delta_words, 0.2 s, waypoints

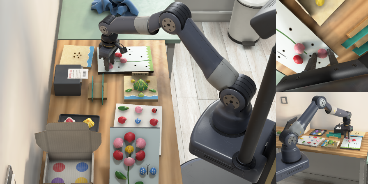R -79 1399 1523, 0 100 1, -42 1 -91, 37. Camera 2230, 3 72 70, 100 -4 0

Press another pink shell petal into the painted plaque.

R up 1 tipright 1 open 11
